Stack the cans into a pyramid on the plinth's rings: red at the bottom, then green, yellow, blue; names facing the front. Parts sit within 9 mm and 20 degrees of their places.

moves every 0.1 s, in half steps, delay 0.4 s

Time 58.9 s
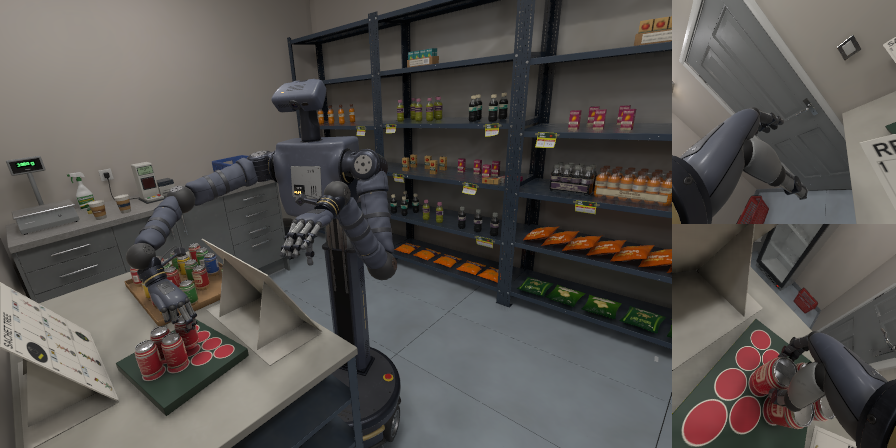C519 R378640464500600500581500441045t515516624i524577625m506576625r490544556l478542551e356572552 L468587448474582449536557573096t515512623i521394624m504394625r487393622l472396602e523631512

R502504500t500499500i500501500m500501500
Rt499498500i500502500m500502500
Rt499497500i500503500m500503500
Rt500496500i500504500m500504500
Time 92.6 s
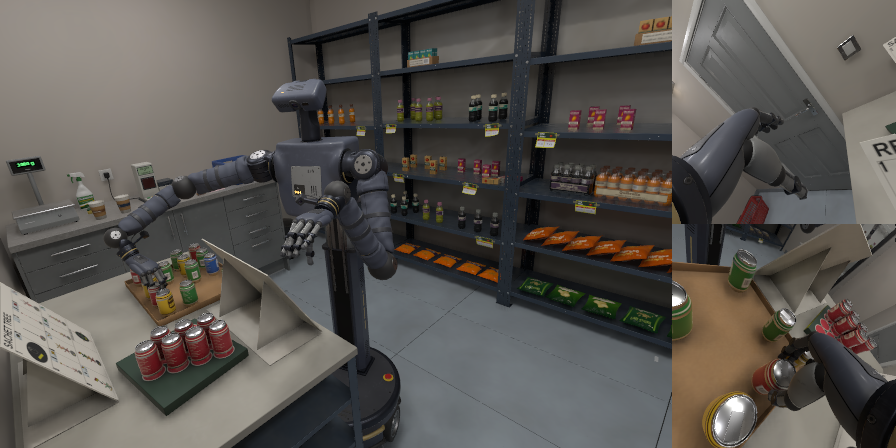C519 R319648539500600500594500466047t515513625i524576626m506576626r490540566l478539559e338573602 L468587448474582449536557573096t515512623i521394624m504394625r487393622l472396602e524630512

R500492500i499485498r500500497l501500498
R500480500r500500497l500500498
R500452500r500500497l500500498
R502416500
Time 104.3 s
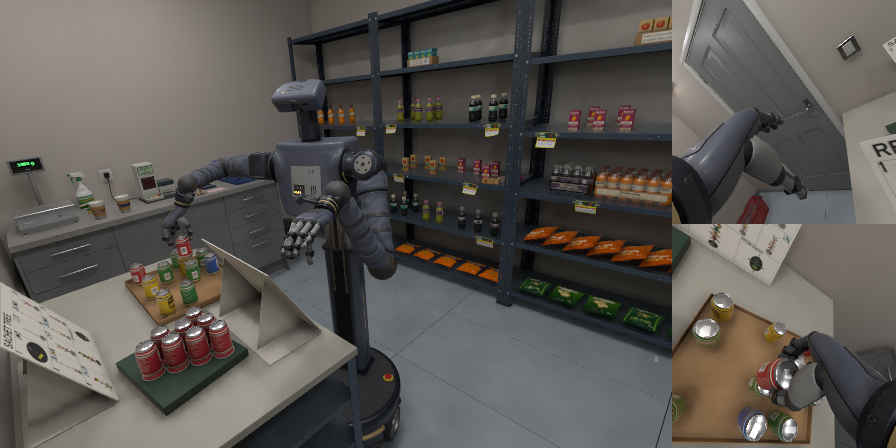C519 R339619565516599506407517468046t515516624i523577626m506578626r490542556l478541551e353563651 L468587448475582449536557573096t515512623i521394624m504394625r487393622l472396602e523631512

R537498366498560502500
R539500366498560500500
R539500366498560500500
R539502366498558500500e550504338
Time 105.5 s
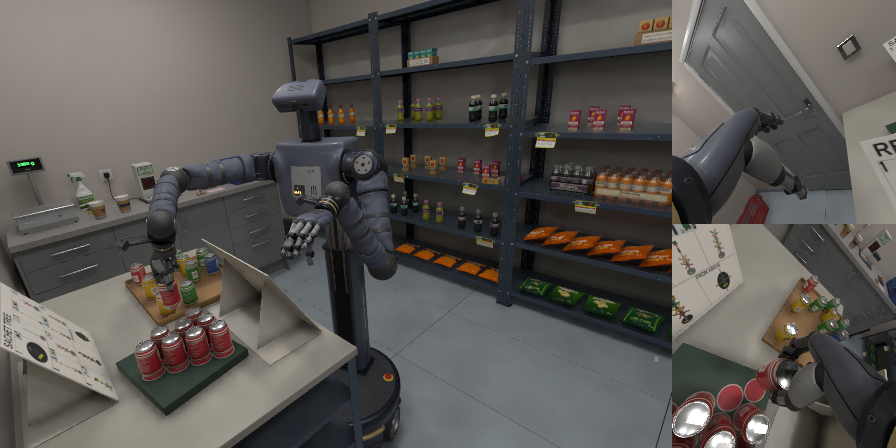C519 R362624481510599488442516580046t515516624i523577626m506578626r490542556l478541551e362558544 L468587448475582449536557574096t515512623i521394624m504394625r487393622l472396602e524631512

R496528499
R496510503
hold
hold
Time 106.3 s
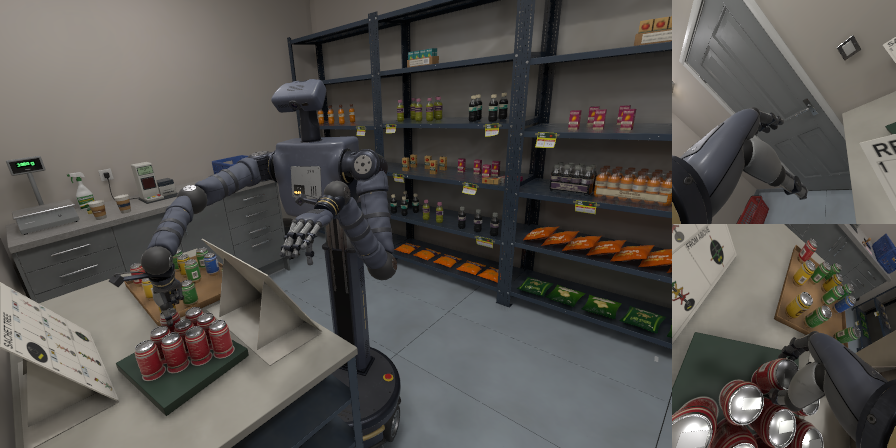C519 R363639474508599486452516586046t515516624i523577626m506578626r490542556l478541551e373569535 L468587448474582449536557573096t515512623i521394624m504394625r487393622l472396602e524631512

R504508499t500507499i500496499m500496499
R502504500t500499500i500501500m500501500r500499500
R500502500t500498500i500503500m500502500r500499500
Rt500498500i500504500m500504500
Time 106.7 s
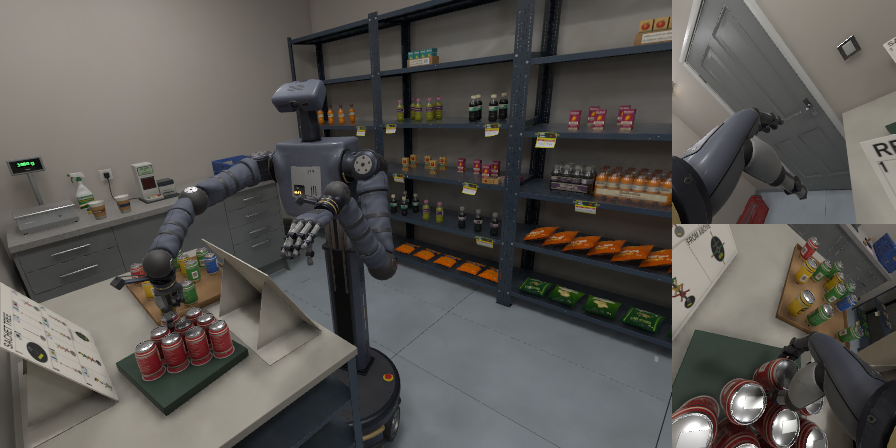C519 R364642473508599486452516586046t515516624i523577626m506578626r490542556l478541551e375571535 L468587448474582449536557573096t515512623i521394624m504394625r487393622l472396602e524631512

Rt500497500i500505500m500505500
Rt500496500i500504500r500500503l500500503
Rt501498500i500501500m500501500r500499504l500499503
R500488502t501497500i500503500m500502500r500499508l501498506
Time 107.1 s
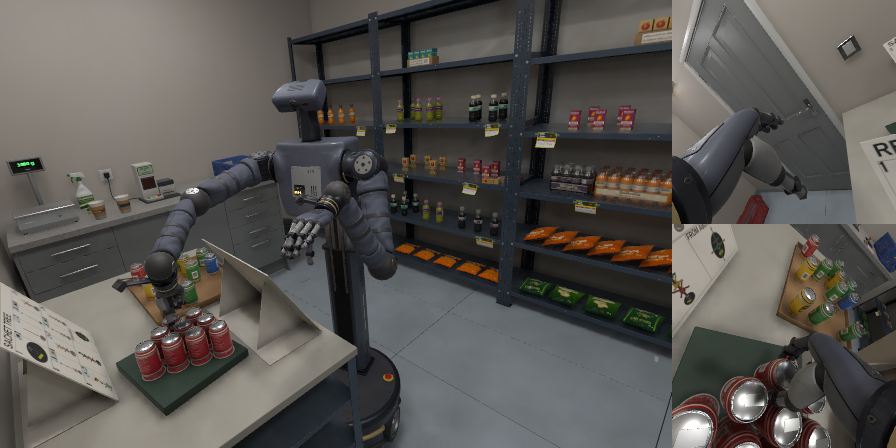C519 R365643473508599486452516586051t514513624i524579625m506579626r490542556l478541551e375571534 L468587448474582449536557573096t515512623i521394624m504394625r487393622l472396602e524631512

R498472502l500499503
R498452502l500500503
R499438504500498500500r500500502l500500502e481460508
R485448519500488500500
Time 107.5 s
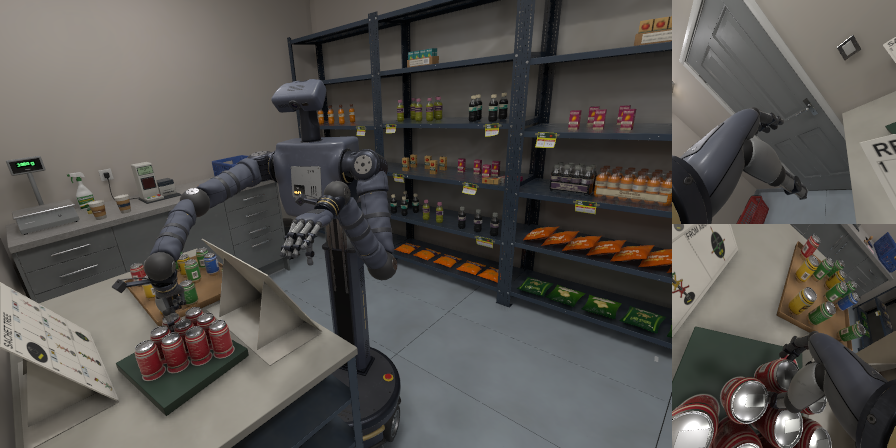C519 R364643473508599486452516586058t515510624i524583625m506583626r490541561l478540555e375571535 L468587448474582449536557573096t515512623i521394624m504394625r487393622l472396602e524631512

R465478541500476500500r500500501
R442500570500460500500l500500501
R422504592500444500500e400472607
R415506606500436498500e402474625
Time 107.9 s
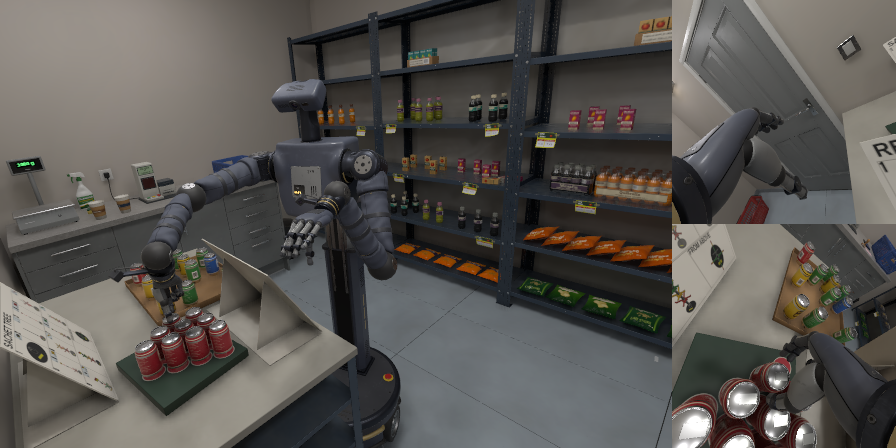C519 R363632475508599486449516585062t515508624i524585625m506585626r490540565l478540558e369563537 L468587448474582449536557573096t515512623i521394624m504394625r487393622l472396602e524630512

R417506610502434498500e418478636
R419504609502436500500l501499501e434480643
R419506607500436500500e449488646
R417506606500434500500e464498650
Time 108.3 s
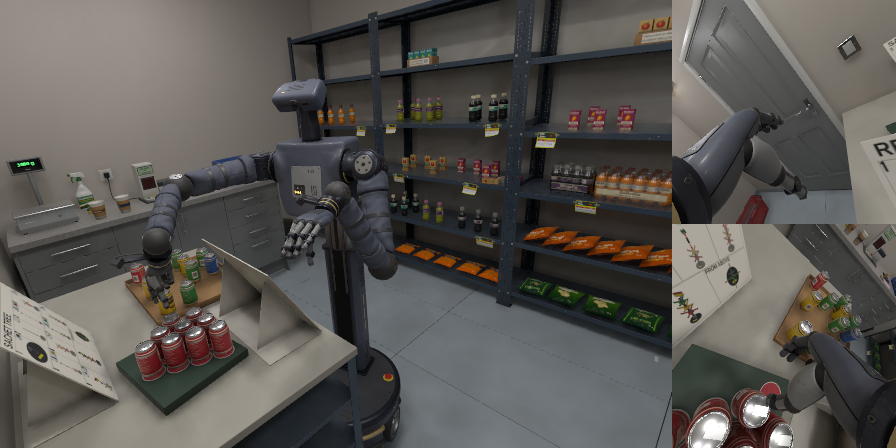C519 R350632490512599489425516564062t515508624i524585625m506585626r490540566l478540559e350559559 L468587448474582449536557574096t515512623i521394624m504394625r487393622l472396602e524630512

R415506606502434500500e479498657
R415506608502436500500
R415506608500436500500
R417506608500434500500
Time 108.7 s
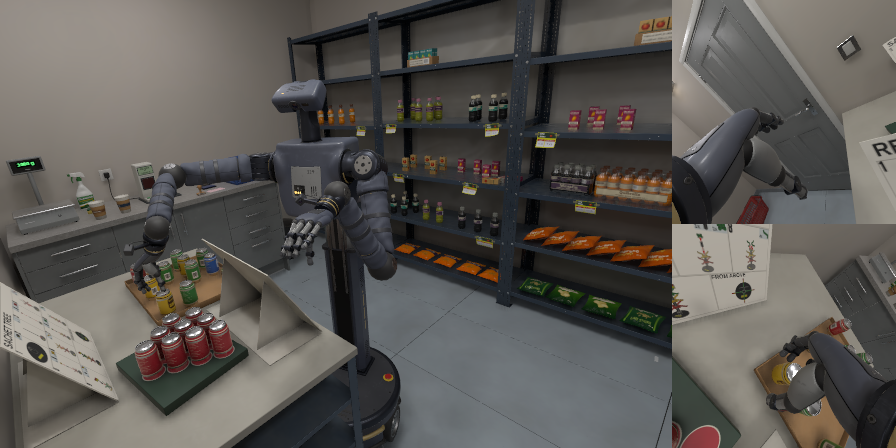C519 R330633517516599497403516515062t515508624i524585625m506585626r490540566l479539560e338556591 L468587448474582449536557573096t515512623i521394624m504394625r487393622l472396602e524630512

R417506608500434500500
R420506603500438500500
R425506596500442500500
R430504589500444500500
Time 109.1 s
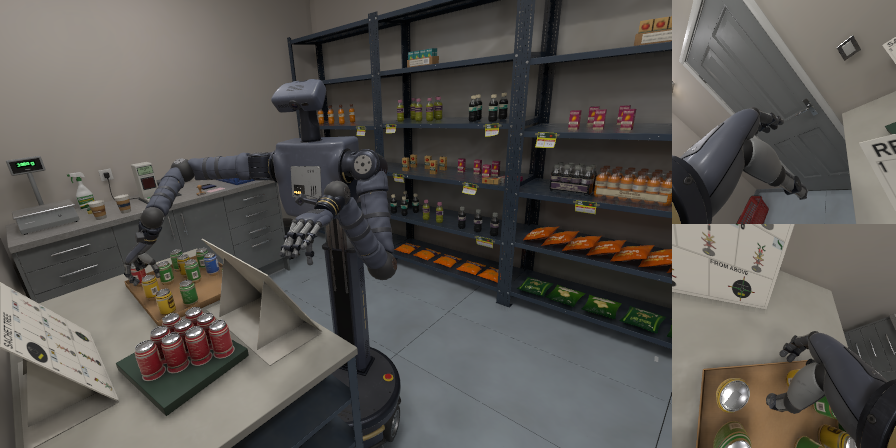C519 R312635540516599505407517468062t515508624i524585625m506585626r490540566l479539560e339558622 L468587448474582449536557573096t515512623i521394624m504394625r487393622l472396602e524631512

R433504584502446502500
R436506582502448502500
R437506584502448500500
R437506584500448500500
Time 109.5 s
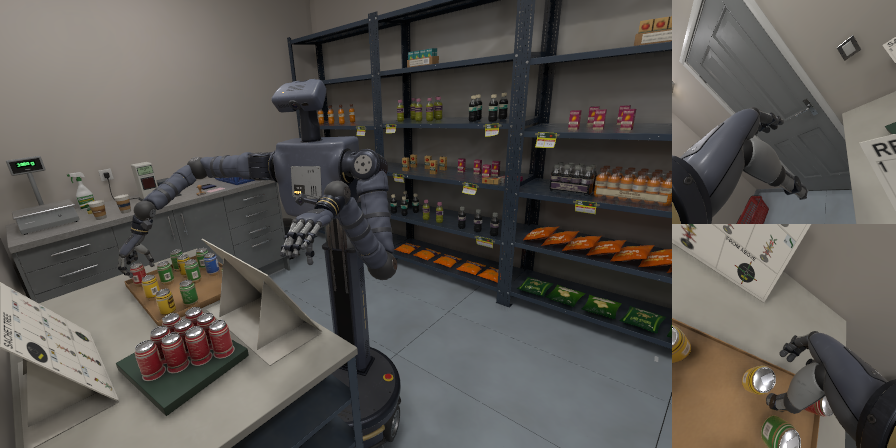C519 R297636559513599511426517435062t515508624i524585625m506585626r490540566l479539560e345560638 L468587448474582449536557573096t515512623i521394624m504394625r487393622l472396602e524631512

R449504565500458500500
R471502538500474502500
R487498515500486502500
hold
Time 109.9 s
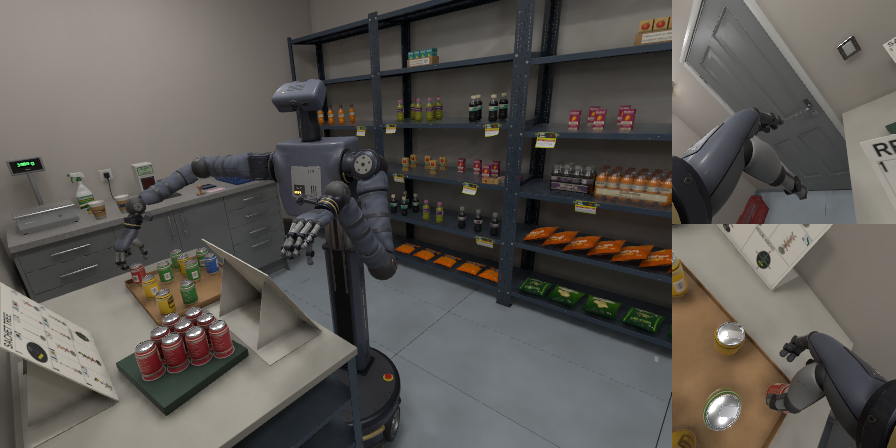C519 R281637580507598516460518410062t515508624i524585625m506585626r490540566l479539560e345561638 L468587448474582449536557573096t515512623i521394624m504394625r487393622l472396602e524631512

hold
hold
hold
R500500500
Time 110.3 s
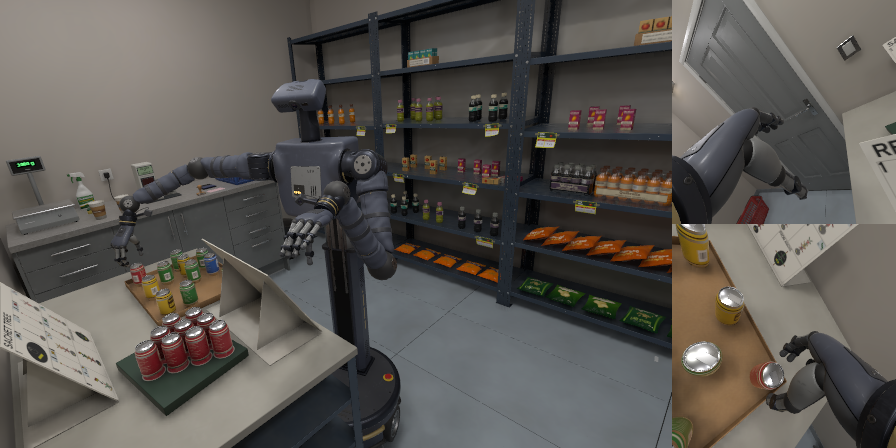C519 R276637585505598517471518406062t515508624i524585625m506585626r490540566l479539560e344560636 L468587448474582449536557573096t515512623i521394624m504394625r487393622l472396602e524631512

R500506500
R500532500
R500556500t500502500m500499500
R500560500t500501500i500499500
R500546500t500505500i500495500m500495500
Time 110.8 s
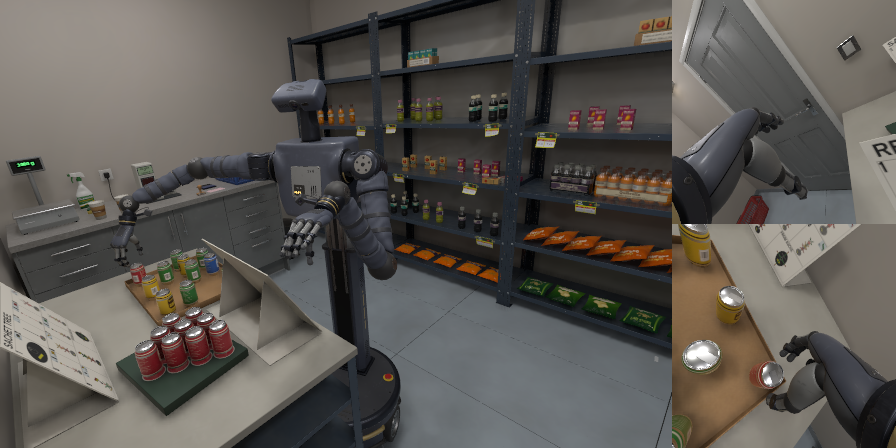C519 R276638585505598517471518406062t515508624i524585625m506585626r490540566l479539560e344561635 L468587448474582449536557573096t515512623i521394624m504394625r487393622l472396602e524631512

R500528502t500512500i500488500m500488500
R502512502i500488500m500488500
Rt500511500i500489500m500493500
Rt500506499i500498499m500498498l500500499
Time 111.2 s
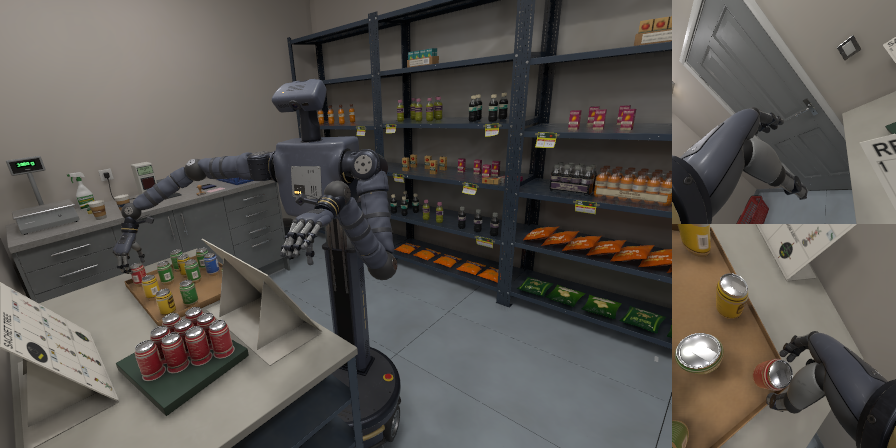C519 R276648585505598517471518406061t515509624i524585625m506584626r490540566l479539560e342562630 L468587448474582449536557573096t515512623i521394624m504394625r487393622l472396602e524631512

Rt501517497i499495498m500494497r500500497l500500498
Rt502527494i498490498m500489496l501500497
Ri498488498m500488497r500500497
Rt502527494i498486498m500486497r500500497l501501497
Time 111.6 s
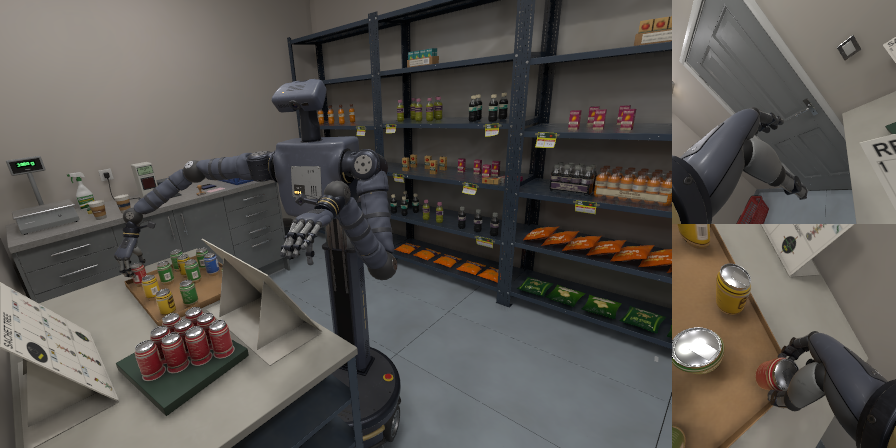C519 R276651585505598517471517406048t515513625i524577626m506577626r490540566l479539560e341562629 L468587448474582449536557573096t515512623i521394624m504394625r487393622l472396602e524631512

R500492498r500500497
R500478500r500500497l500500498
R503446495500502500500m500486496r500500497l500500498
R510408490498504498500
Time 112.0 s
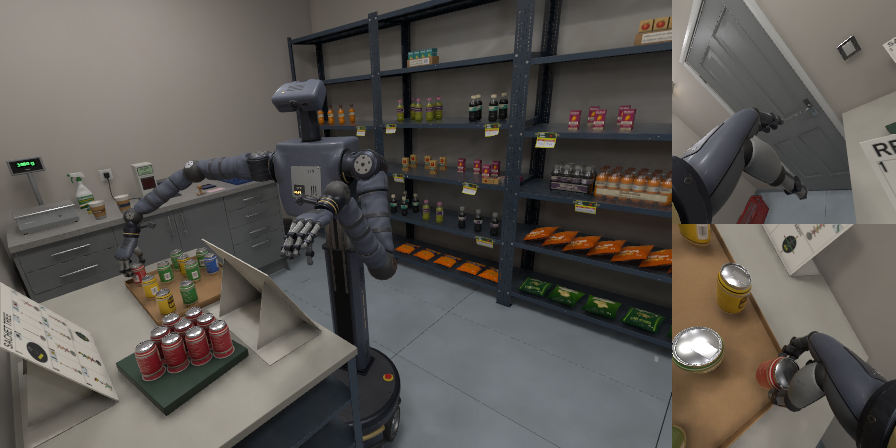C519 R276651585505598517471518406047t515516624i524578625m506577625r490540562l479539556e342562629 L468587448474582449536557573096t515512623i521394624m504394625r487393622l472396602e524631512

R529390470498510498500r500501497l500501498
R553394447500520500500
R573420423500528502500
R586458406500534500500r499501499l500501499
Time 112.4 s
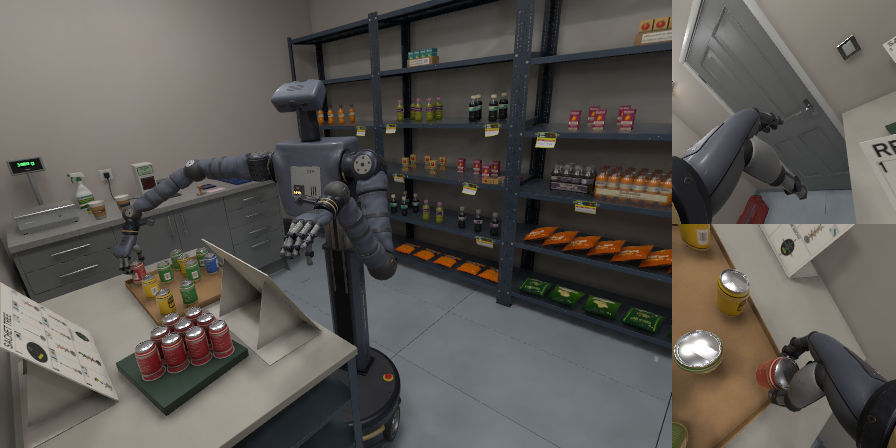C519 R277640584505598516470517406046t515516624i524578625m506577626r491540559l479540554e344561635 L468587448475582449536557573096t515512623i521394624m504394625r487393622l472396602e524631512

R592486399500536498500
R594496398500536500500
R595500400500536500500r500501499l500501499
R595500400500538498500
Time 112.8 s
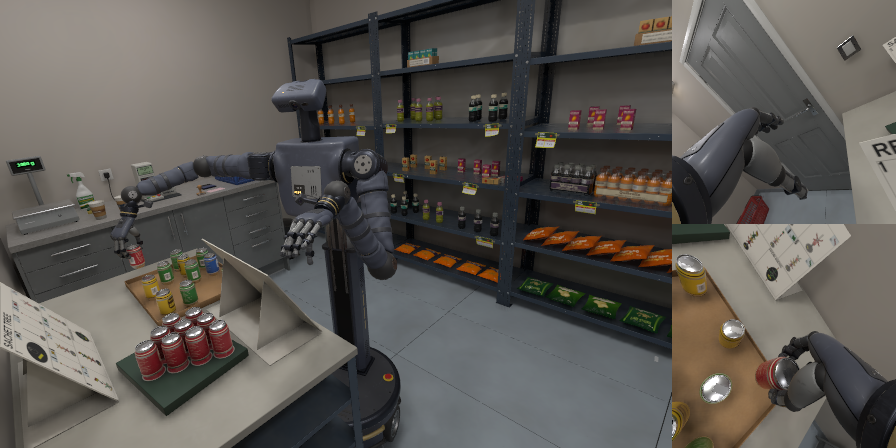C519 R289624572507599515456517412046t515516624i524578625m506577626r491541557l479540552e348560644 L468587448474582449536557573096t515512623i521394624m504394625r487393622l472396602e524631512

R595498400498538498500
R592498399498538500500e469490412 Le500498500
R592500399500538500500e469484394
R592496399500536500500e475484381
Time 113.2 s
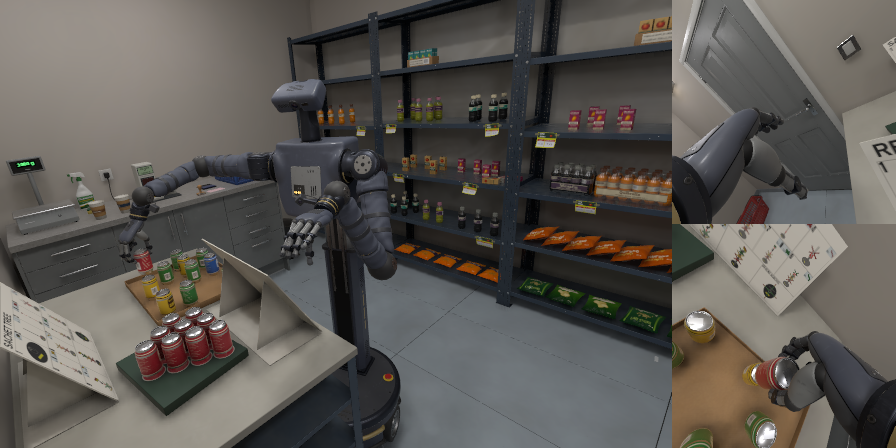C519 R312623547511599513432517429046t515516624i524578625m506577626r490542556l478542551e344559636 L468587448475582449536557573096t515512623i521394624m504394625r487393622l472396602e524630512

R595500402500536498500e485488370
R595498400498538500500
R595498400500538500500
R595500400500536500500
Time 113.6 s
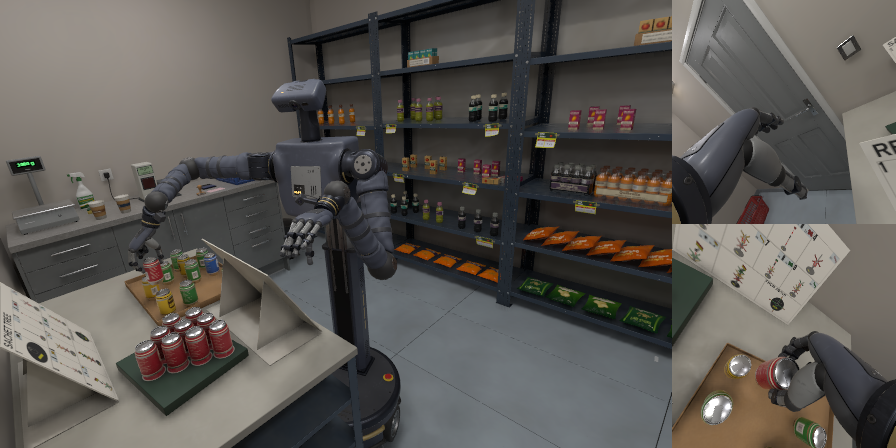C519 R330623528514599509417516447046t515516624i524578625m506577626r490542556l478542551e338557614 L468587448475582449536557573096t515512623i521394624m504394625r487393622l472396602e524630512

R590512405500534500500e538506358
R583530415500532500500e548514369
R563552437498524500500e546528399
R538572462498514500500e533536439
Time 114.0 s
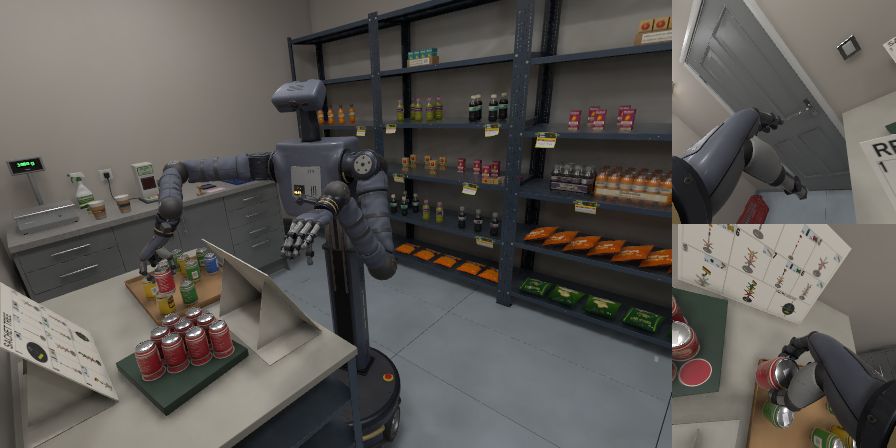C519 R353623504515599505405516475046t515516624i524578625m506577626r490542556l478542551e340556582 L468587448475582449536557573096t515512623i521394624m504394625r487393622l472396602e524631512

R515566485e520536468
R504542497
R500520502
hold
